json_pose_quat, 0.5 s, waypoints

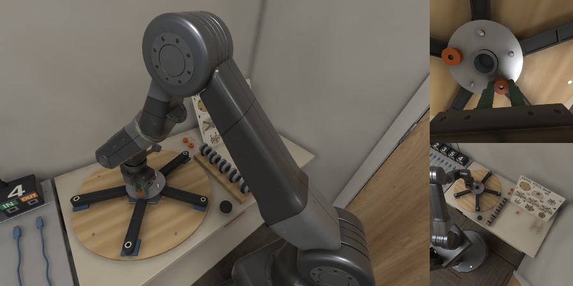R 510 307 63, 0 0 -100, -82 -57 0, 27. Base. Camera 14 311 641, 69 -39 -61, -43 -90 9
{"arm": {"position": [0.510, 0.307, 0.063], "rotation": [0.000, -0.885, 0.466, -0.001], "gripper": 0.027}, "base": [0.000, 0.000, 0.000]}

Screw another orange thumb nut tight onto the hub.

{"arm": {"position": [0.510, 0.307, 0.062], "rotation": [-0.001, -0.509, 0.861, -0.002], "gripper": 0.015}}
